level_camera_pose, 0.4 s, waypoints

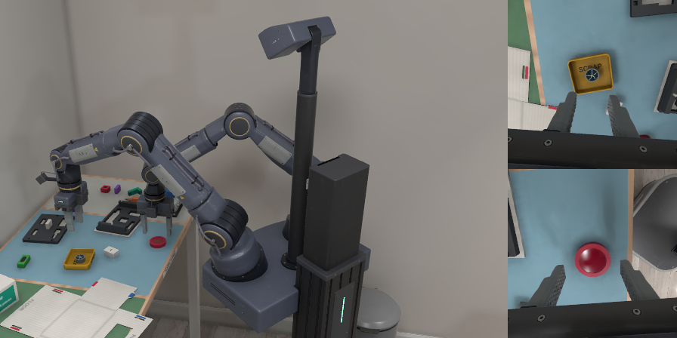R -290 1039 1583, 0 100 1, 99 0 -17, 71. L -517 946 1474, 0 100 0, 25 0 97, 40. Base. Camera 1089, 1 45 89, 100 -3 0
R427760646500600501599500483071 L371736619500600500525500597040 B500500500

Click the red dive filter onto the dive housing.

R427769646500600500599500484071
